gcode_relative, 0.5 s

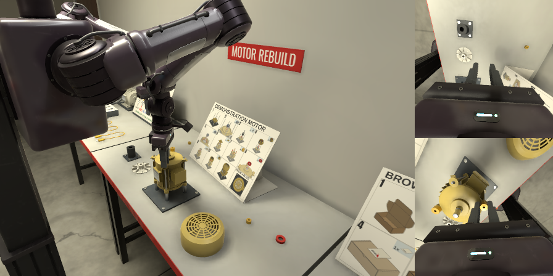R 316 -76 176, 0 0 -100, -78 -63 0, 17. L 475 242 241, 0 0 -100, 100 -10 0, 26. Base. Camera -110 -711 635, 64 64 -43, 71 -70 2

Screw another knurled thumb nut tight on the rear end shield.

T1 G91 G1 X0.0 Y0.2 Z-0.1 A0.2 B0.3 C-63.6 S0.0
